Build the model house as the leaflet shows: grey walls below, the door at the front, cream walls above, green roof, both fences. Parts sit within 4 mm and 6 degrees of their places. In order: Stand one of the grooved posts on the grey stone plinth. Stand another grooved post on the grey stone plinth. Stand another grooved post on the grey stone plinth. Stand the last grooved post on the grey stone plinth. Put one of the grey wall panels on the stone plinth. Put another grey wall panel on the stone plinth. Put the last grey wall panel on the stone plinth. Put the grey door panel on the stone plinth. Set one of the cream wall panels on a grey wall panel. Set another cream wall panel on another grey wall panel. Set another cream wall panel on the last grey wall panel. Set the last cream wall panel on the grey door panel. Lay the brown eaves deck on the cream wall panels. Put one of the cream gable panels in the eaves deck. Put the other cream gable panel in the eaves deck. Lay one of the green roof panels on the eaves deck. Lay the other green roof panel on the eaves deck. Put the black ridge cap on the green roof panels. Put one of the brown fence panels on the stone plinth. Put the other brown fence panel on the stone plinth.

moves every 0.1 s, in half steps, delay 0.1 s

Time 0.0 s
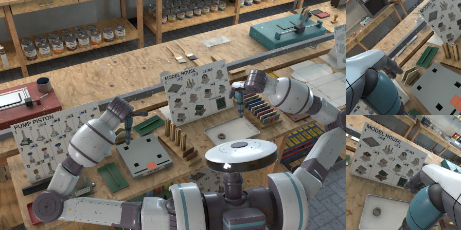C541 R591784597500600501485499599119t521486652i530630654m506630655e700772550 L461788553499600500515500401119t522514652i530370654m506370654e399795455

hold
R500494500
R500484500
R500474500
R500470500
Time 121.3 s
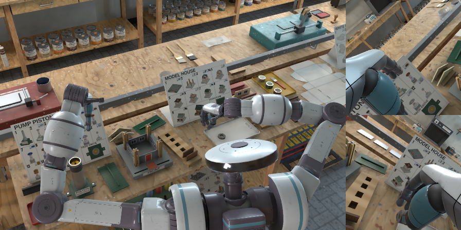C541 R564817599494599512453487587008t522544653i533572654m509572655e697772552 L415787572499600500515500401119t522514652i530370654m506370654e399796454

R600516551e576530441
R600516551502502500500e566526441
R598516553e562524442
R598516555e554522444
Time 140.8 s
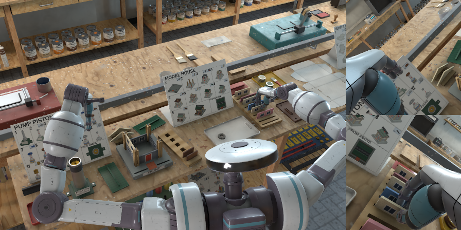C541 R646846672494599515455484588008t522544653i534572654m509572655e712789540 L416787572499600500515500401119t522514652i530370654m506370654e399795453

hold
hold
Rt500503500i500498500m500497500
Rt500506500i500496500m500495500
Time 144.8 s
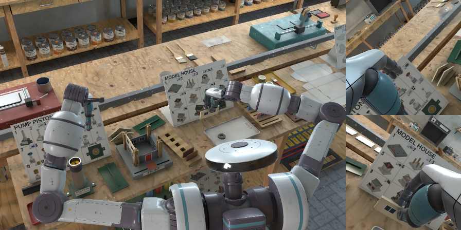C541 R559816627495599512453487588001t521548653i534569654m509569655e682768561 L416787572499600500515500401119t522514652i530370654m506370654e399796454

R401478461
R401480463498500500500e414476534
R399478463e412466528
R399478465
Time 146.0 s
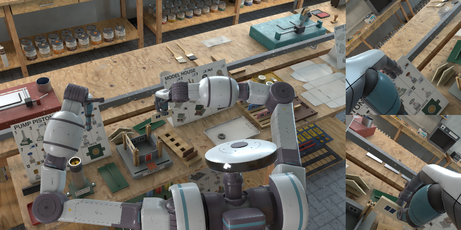C541 R494803605496599510453489588001t521548653i534569654m509569655e623753573 L415786572499600500515500401119t522514652i530370654m506370654e399796454

R398496469e399496493
R410504472e411496490
R424514477500500502500e425504491
R447526486
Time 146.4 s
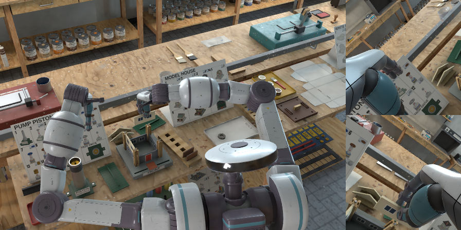C541 R474803599496599509452490587001t521548653i534569654m509569655e603753572 L415787572499600500515500401119t522514652i530370654m506370654e399796454

R467532492
R488528497
R498518498
R500508500
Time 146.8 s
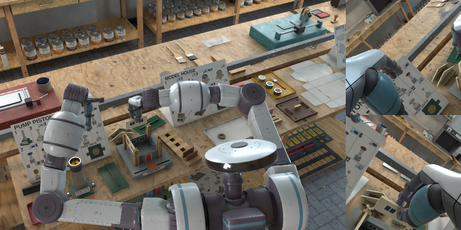C541 R467809597496599509452490587001t521548653i534569654m509569655e599756572 L415787572499600500515500401119t522514652i530370654m506370654e399796454

R500502500
hold
hold
hold
R502504498
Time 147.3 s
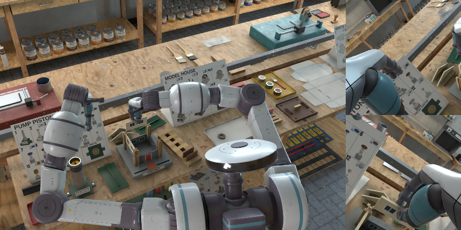C541 R467809597495599510452489587001t521548653i534569654m509569655e599756572 L415786572499600500515500401119t522514652i530370654m506370654e399796454

R502508496
R502510498
R500510498
R500510500
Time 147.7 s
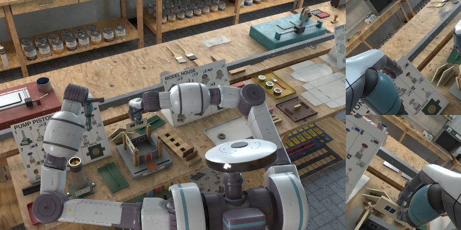C541 R468811597495599510452489587001t521548653i534569654m509569655e599757572 L415786572499600500515500401119t522514652i530370654m506370654e399796454

R500510500
R500508500
R500508500
hold
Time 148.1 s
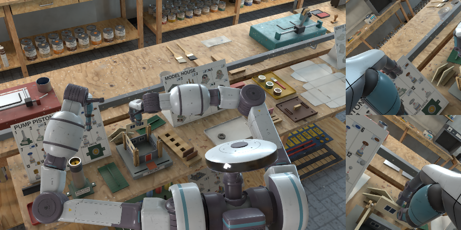C541 R468813597495599509452489587001t521548653i534569654m509569655e599758573 L415786572499600500515500401119t522514652i530370654m506370654e399796454

hold
hold
R500508500e498494498
R500518500e500500500
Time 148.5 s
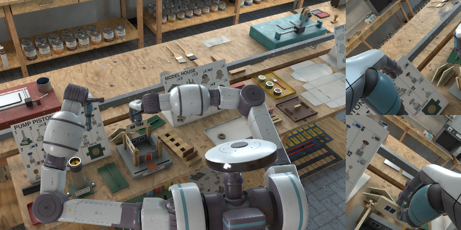C541 R468814597495599509452489587001t521548653i534569654m509569655e599758572 L415786572499600500515500401119t522514652i530370654m506370654e399796454

R500526498
R500534500
R500536502
R500536500
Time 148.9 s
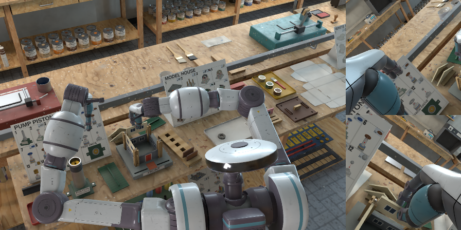C541 R468820597495599509452489587001t521548653i534569654m509569655e599761573 L415787572499600500515500401119t522514652i530370654m506370654e399796454

R502530500
R502524500
R500514500
R500510500
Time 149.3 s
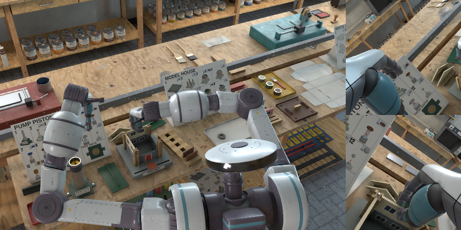C541 R468826597495599509452489587001t521548653i534569654m509569655e599764574 L415786572499600500515500401119t522514652i530370654m506370654e399796454

Re496494498
R500502500498502498500
hold
R500500500500500500500
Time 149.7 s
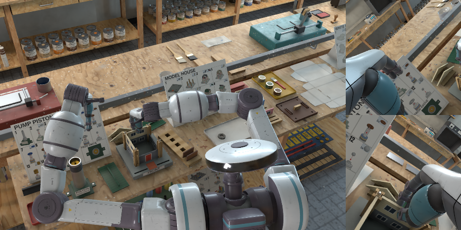C541 R468826597496600509453490588001t521548653i534569654m509569655e598764574 L415786572499600500515500401119t522514652i530370654m506370654e399796454

hold
hold
R500502500t501509497i499495498m500495497
Rt500503499i500498499m500498499
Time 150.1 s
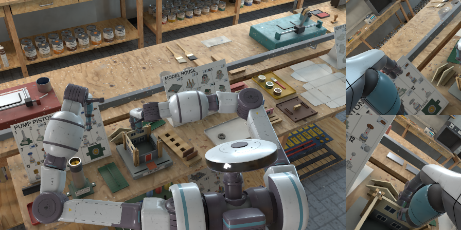C541 R468826597496599509453490588001t521548653i534569654m509569655e599764574 L415786572499600500515500401119t522514652i530370654m506370654e399796454

Rt500499500i500501500m500501500
hold
Ri500501500m500501500
Rt500499500i500501500m500501500
Rt500497500i500503500m500503500
Rt500494500i500506500m500505500
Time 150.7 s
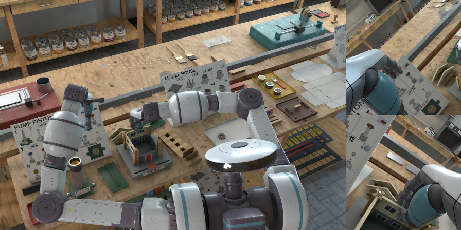C541 R468826597496599509453490588008t521544653i534573654m509572655e599764574 L415786572499600500515500401119t522514652i530370654m506370654e399796454

Ri500505500m500504500
Rt501500500i500501501m500499500
R500498500t500502500i500501501m500499500
R500492500t501506499i499498500m500497499
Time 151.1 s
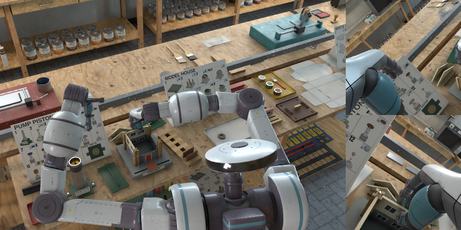C541 R468826597496599509453490588013t521542653i534576655m509574655e599764574 L415786572499600500515500401119t522514652i530370654m506370654e399796454

R500484500t500502500i500497500m500498500
R500476500t500503499i500497499m500498499
R508470505t500506498i500495499m500497499e510482497
R523466512t500499500i500498500m500500501e524476498
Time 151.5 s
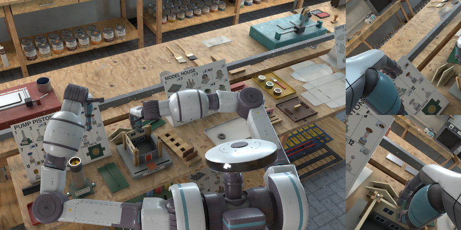C541 R468822597496599509453490588005t522547652i534572654m509571654e599762574 L415787572499600500515500401119t522514652i530370654m506370654e399796454

R542468523m500501501e544482503
R563476536e563492508
R579484545500500500500e579496509
R592488552e591500508
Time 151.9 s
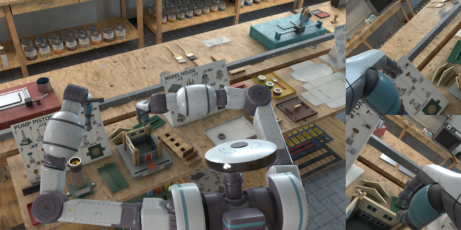C541 R481816604496599510453490588007t522544653i534572655m509572655e612759575 L415787572499600500515500401119t522514652i530370654m506370654e399796453

R596494555500500500500e597504505
R598496557e596504501
R598500555500500500500e592506498
R598502555502500500500e592514496
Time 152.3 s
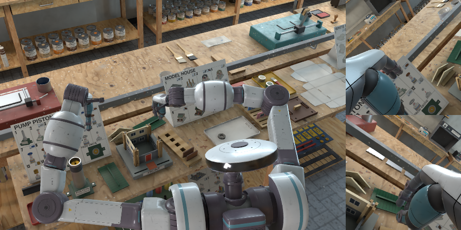C541 R501815616495599510453489587008t522544653i534572655m509572655e632760575 L415786572499600500515500401119t522514652i530370654m506370654e399795453

R598504555e592514492
R598504555e587512488
R598506555500502500500e583516486
R598506557e579518484
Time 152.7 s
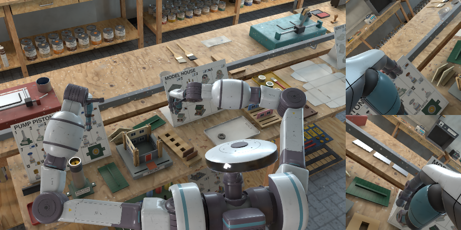C541 R522816627495599511453488588008t522544653i534572655m509572655e651764573 L416787572499600500515500401119t522514652i530370654m506370654e399796454

R598506557e581516480
R598508555500500502500e577518479
R598508555e573518477
R598508555502500500500e565518477
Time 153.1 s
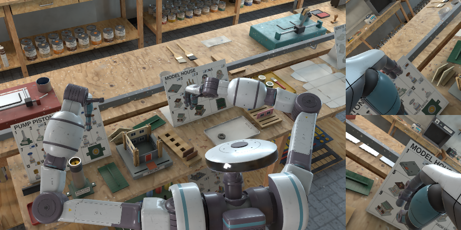C541 R544818639495599511453488588008t522544653i534572655m509572655e667767568 L416787572499600500515500401119t522514652i530370654m506370654e399796454

R596506555e562518476
R598510555e558520476
R598512557e552518476
R598510555502502502500e552516474
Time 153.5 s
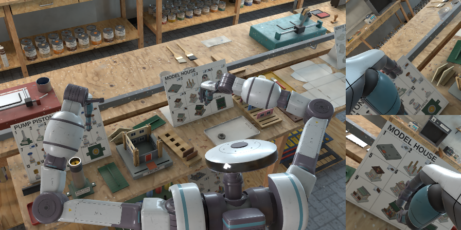C541 R567820652495599512453487587008t522544653i534572655m509572655e680771563 L415786572499600500515500401119t522514652i530370654m506370654e399795453

R598512555e546520477
R598512555e543518477
R598512557502500500500e537516479
R596514555e533520482
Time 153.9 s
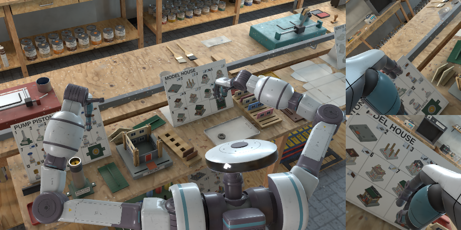C541 R585822663494599513454486588008t522544653i534572655m509572655e689775559 L415786572499600500515500401119t522514652i530370654m506370654e399796454

R596514555e527520484
R598516555e523520486
R598514555502502500500e521516487
R596518555e517522489
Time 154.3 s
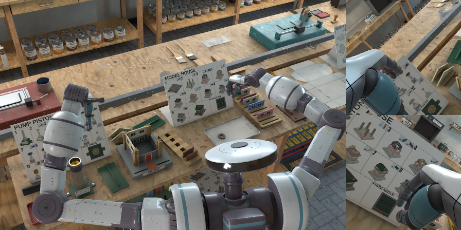C541 R606826674494599513454486588008t522544653i534572655m509572655e694779556 L415786572499600500515500401119t522514652i530370654m506370654e399795453

R596522555502500502500e512524495
R596526555502500502500e510522493 Le500502502
R588528550
R575528543
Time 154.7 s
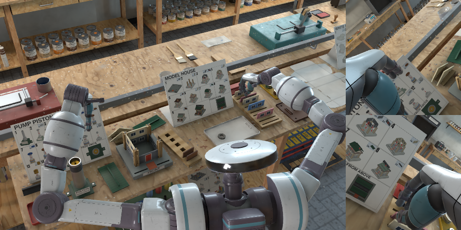C541 R626830685493599514454485587008t522544653i534572655m509572655e696784555 L415786572499600500515500401119t522514652i530370654m506370654e399795454

R558538532502502498500
R540536523
R521530513
R508520505
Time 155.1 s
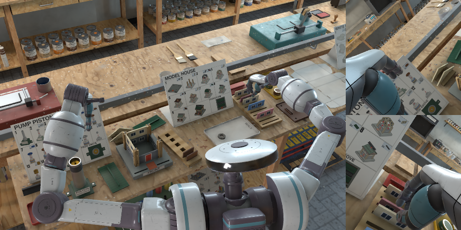C541 R636838690494599514455484588008t522544653i534572655m509572655e695789556 L415787572499600500515500401119t522514652i530370654m506370654e399796454

R502510500
hold
hold
hold
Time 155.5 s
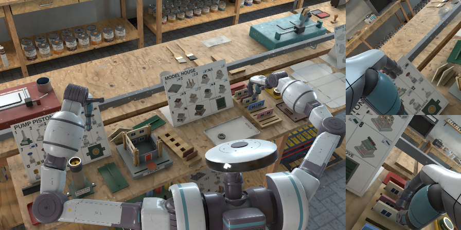C541 R636839690494599515455484588008t522544653i534572655m509572655e695789555 L415786572499600500515500401119t522514652i530370654m506370654e399796454

R496510506
R495520510500498500500e489502509
R497528508
R502526502
R502520498
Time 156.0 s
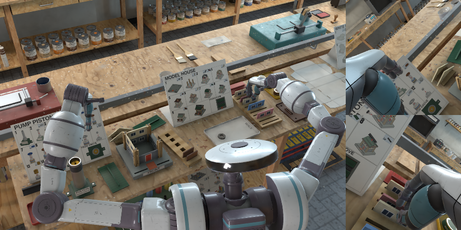C541 R635843692494599514454485587008t522544653i534572655m509572655e694791557 L415787572499600500515500401119t522514652i530370654m506370654e399796454

R502512496
hold
hold
hold
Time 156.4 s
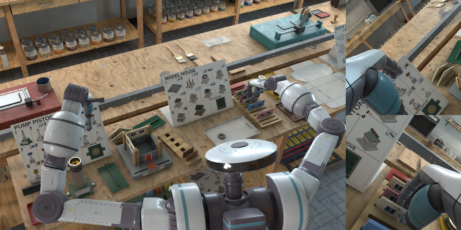C541 R636846691494599515454484587008t522544653i534572655m509572655e694791556 L416786572499600500515500401119t522514652i530370654m506370654e399796454

Rt500503501i500496500m500496500
Rt500504500i500494500m500494500
Rt500505500i500494500
Rt500503499i500498499m500499499
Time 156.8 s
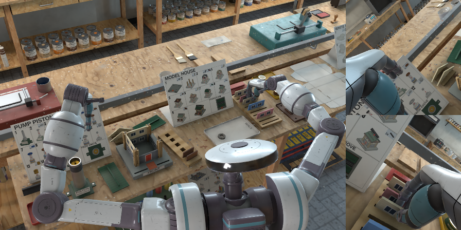C541 R636845691494599515454484587003t522545654i534569655m509569655e694791556 L415786572499600500515500401119t522514652i530370654m506370654e399796454

Rt500508497i499497498m500498498
Rt501513495i498495497m499496497
Rt501515495i498493497m499494497
hold
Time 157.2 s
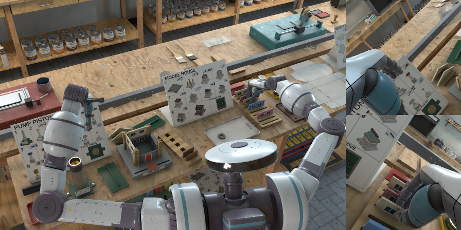C541 R636846691494599515454484587002t521547653i534568655m509569654e694791556 L415786572499600500515500401119t522514652i530370654m506370654e399796454

hold
Rt502513496
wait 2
R502496500
R502492500
R500488500
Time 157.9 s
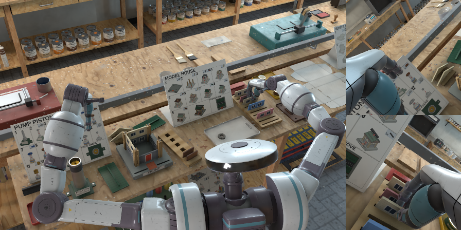C541 R636845691494599515454484587001t521547653i534568655m509569654e694791556 L415786572499600500515500401119t522514652i530370654m506370654e399796454

R498486500
R498482500
R498478498
R485474489500496500500
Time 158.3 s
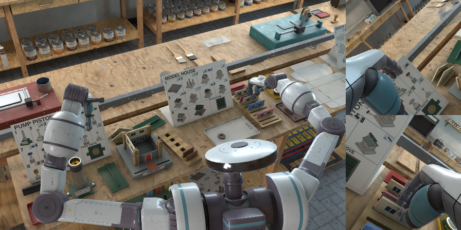C541 R636841691494599515454484587001t521547653i534568655m509569654e694790556 L415787572499600500515500401119t522514652i530370654m506370654e399796454

R470472478500490500500
R452472467500484500500e504486498
R437474456500480500500e506486496
R424474447498476498500e502490498
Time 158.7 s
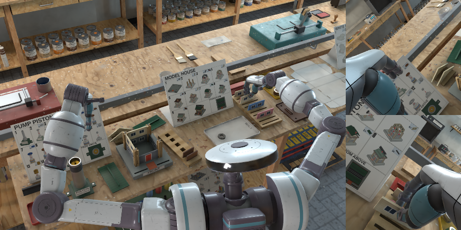C541 R626836685493599514445484582001t521547653i534568655m509569654e695787555 L416786572499600500515500401119t522514652i530370654m506370654e399796454

R418474442498474498500e498492502
R412474440498472500500e494490504
R411476438498472500500e494490502
R411476438498472500500
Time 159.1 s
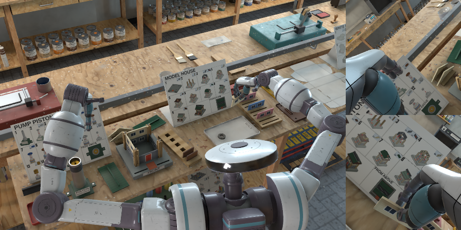C541 R608830672492599512430485570001t521547653i534568655m509569654e695785555 L415786572499600500515500401119t522514652i530370654m506370654e399795454

R409478436498472500500
R409482436498472500500
R409478438498472500500e481492513
R411478438498472498500e473486518
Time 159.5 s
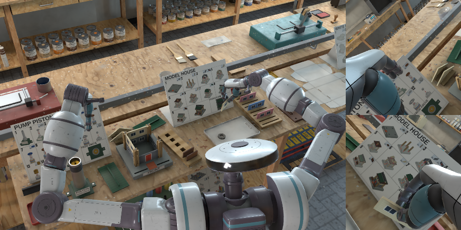C541 R589826659490599510417486554001t521547653i534568655m509569654e692785558 L415786572499600500515500401119t522514652i530370654m506370654e399796454

R411478438498472498500e469490520
R409474438498472500500e467490520
R411484438498472500500e462498525
R412478440498472500500e461496523
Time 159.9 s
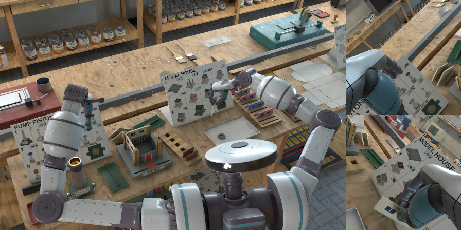C541 R570821646490599508408487537001t521547653i534568655m509569654e685783562 L415786572499600500515500401119t522514652i530370654m506370654e399796454

R411482438498472500500e456494525
R411480438498472500500e455494523
R411480438500472500500e450494526
R411482438500472498500e446498526
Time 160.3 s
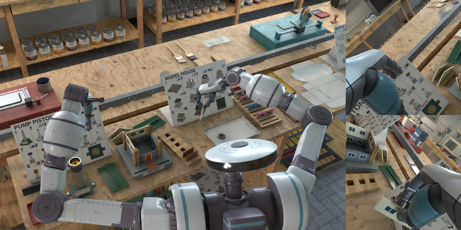C541 R551817633489599505402488517001t521547653i534568655m509569654e676781567 L415786572499600500515500401119t522514652i530370654m506370654e399796454

R409480438498472498500e440496526
R409482438498472500500e436496527
R412482440500472500500e434496525
R411482438500472500500e429492523
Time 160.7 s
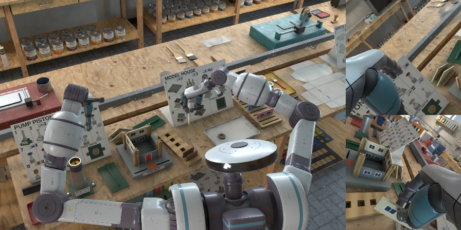C541 R529813618489599502401489494001t521547653i534568655m509569654e662780573 L415787572499600500515500401119t522514652i530370654m506370654e399796454

R409480438498472500500e425492521
R411486438498472500500e423496519
R411488438500472500500
R409484438500474500500
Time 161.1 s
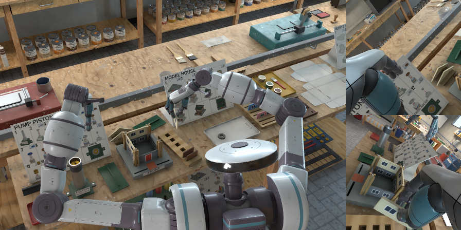C541 R512809606489599500403490476001t521547653i534568655m509569654e645779577 L415786572499600500515500401119t522514652i530370654m506370654e399795453

R411488438500474498500e413498512
R420490445500476500500e414494510
R431494453500478500500e426496505 Le500500498
R445502464500482500500e442504502
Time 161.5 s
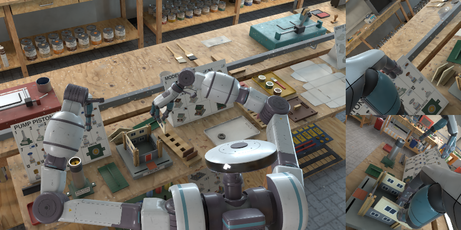C541 R495808595491600498409491459001t521547653i534568655m509569654e628778579 L415787572499600500515500401119t522514652i530370654m506370654e399796454

R458504471500488502500e458506501
R479516483500494500500e476512502
R494512496e494504500
hold
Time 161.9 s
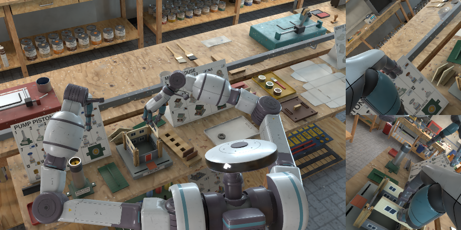C541 R489810591491600498412491454001t521547653i534568655m509569654e622779579 L415787572499600500515500401119t522514652i530370654m506370654e399796454

R502502500
R500500498
hold
hold
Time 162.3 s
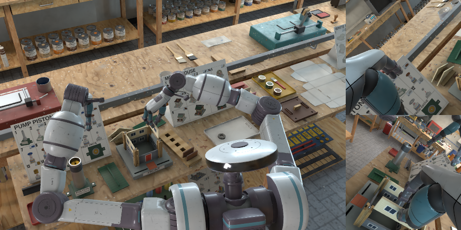C541 R489810591491600498412491454001t521547653i534568655m509569654e622779579 L415787572499600500515500401119t522514652i530370654m506370654e399795454

hold
R502502500
R502506498
R502510498
R502510500
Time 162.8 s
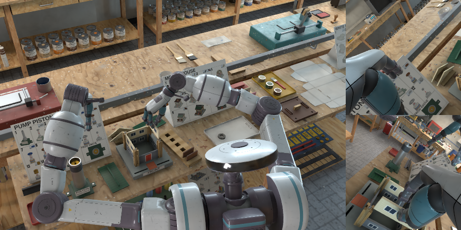C541 R490811590491600498412491454001t521547653i534568655m509569654e622780579 L415786572499600500515500401119t522514652i530370654m506370654e399795454

R502510500
R500510500
R500508500
R500508500
